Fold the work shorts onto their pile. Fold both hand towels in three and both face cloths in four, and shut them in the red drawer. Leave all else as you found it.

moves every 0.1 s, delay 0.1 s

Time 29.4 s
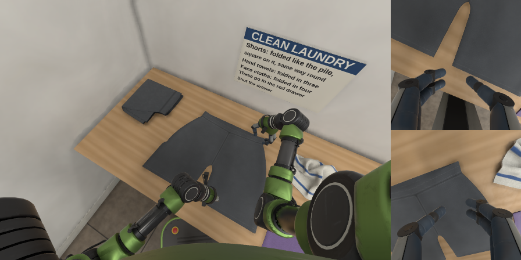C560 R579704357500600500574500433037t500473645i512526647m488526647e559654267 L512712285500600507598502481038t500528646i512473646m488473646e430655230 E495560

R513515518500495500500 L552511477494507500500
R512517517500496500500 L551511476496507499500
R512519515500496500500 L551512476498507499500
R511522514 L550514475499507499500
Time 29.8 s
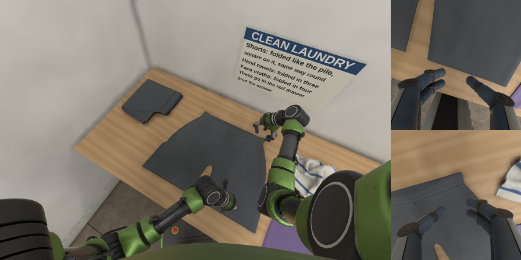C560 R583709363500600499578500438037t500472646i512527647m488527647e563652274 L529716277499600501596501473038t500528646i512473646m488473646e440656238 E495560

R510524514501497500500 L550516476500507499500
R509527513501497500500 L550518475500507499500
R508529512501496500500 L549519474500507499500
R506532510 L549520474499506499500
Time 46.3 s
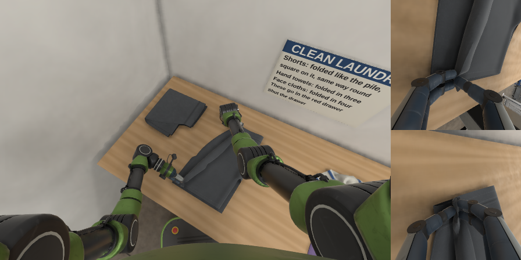C560 R559733387560580499562452438002t500491642i512511645m488510645e546641300 L480732309550584480573447457000t500505641i512493644m488492644e442655251 E495560

hold
hold
hold
hold
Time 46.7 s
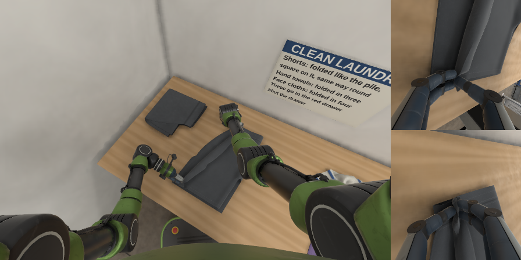C560 R559733387560580499562452438002t500491642i512511645m488510645e546641300 L480733310550584480573447457000t500505641i512493644m488492644e442655251 E495560

Rt500513494i500488495m500488495 L499499500t500488494i500510496m500510495
R499498499t500499500i500500499m500501499 Lt500503500i500497500m500498500
R499497499t500483503i500515501m500515501 L499498499t500520504i500482502m500483502
R499497500t500478504i500519502m500520502 L499498499t500525504i500477502m500478502
Rt500479503i500518501m500519502 L499497500t500522503m500481502
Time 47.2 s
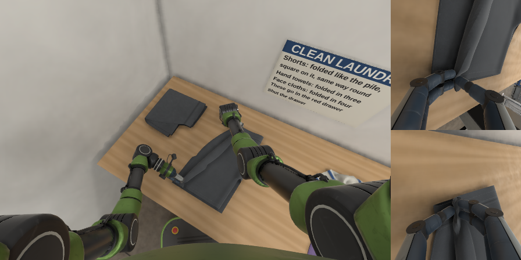C560 R559732388560580499562452438018t500482644i512518646m488518645e546641300 L479732310550584480573447457016t500516644i512483645m488483645e442655251 E495560

R499498499t500490501i500509500m500510501 L499497500t500511501m500490501
R499497499t500496500i500503500m500503500 Lt500504500
R499497499t500498500 L499498500
R499497500 L499498500
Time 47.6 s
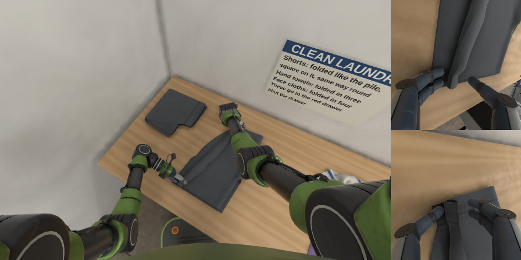C560 R559732388560580499562452438045t500468645i512530646m488531647e546641300 L479732310550584480573447457045t500532645i512470646m488470647e442655251 E495560

R499497500 L499497500
hold
Rt500501500
hold
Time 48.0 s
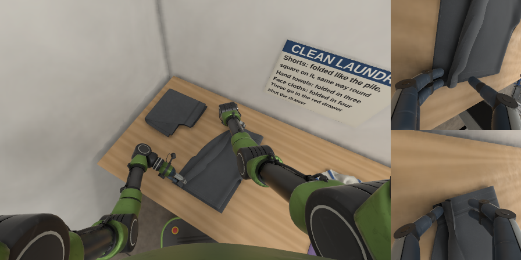C560 R558731388560580499562452438045t500468645i512530647m488531646e546641300 L479731310550584480573447457046t500532645i512469646m488470647e442655251 E495560

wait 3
R500497498501499506500t500495500i500504500m500504500 L502498499502500506500t500504501i500495501m500495500
R501495498502498513500t500492500i500508500m500507500 L503496500505500512500t500507501i500493501m500492500
R502494497503497517500i500507500 L505495500506501516500t500506500i500494500
R502494497504497519500 L505495499507500518500m500496500
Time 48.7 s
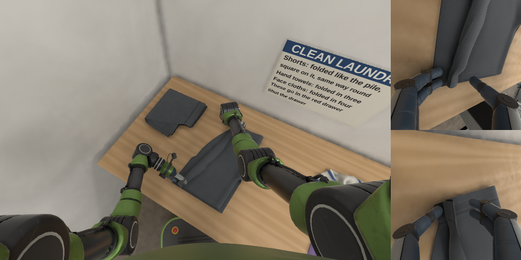C560 R559730388554584501567458439055t500463645i512535647m488535646e549644295 L479731310543589483577454456055t500537646i512464647m488464647e442656246 E495560

R501496497504497519500t500499500m500502500 L505496500507500518500
R501498498503497520500 L503498500508500518500i500499500
R500502499503496520500 L502502502508501517500
R499506499504496520500 L501506501507501517500
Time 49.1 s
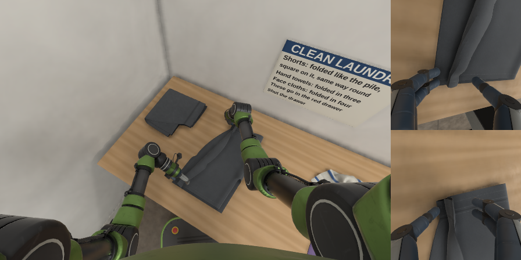C560 R558730388533594506577477440059t500461645i512538647m488538646e553646291 L480730311523597490584475452060t500539645i512462647m488462647e442656242 E495560

R497509498504497519500 L500509502507500517500
R496510498504497518500 L499510503507500516500
R493507498503498514500 L498508504505500512500
R491503499 L497504506503500507500
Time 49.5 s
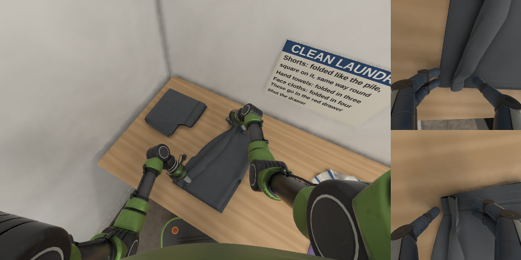C560 R557733387512599511582496443060t500461645i512538647m488538646e556646291 L480733312504600498587495451060t500539645i512462647m488462647e442656240 E495560

R487500499 L495501508
R484499499 L493500510501500501500
R481499499 L492500513
R478499499 L492500515
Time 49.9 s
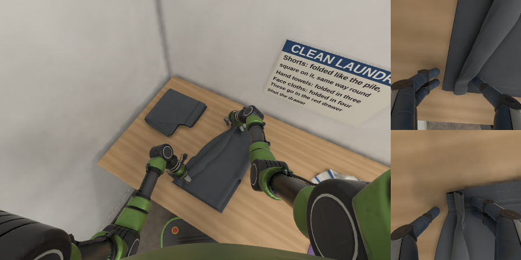C560 R552734387507599512582501443060t500461645i512538647m488538646e555646290 L478734315500600500587500451060t500539645i512462647m488462647e443656243 E495560

R476499499 L491499517
R476499498 L491499517
R482499498 L493499512
hold
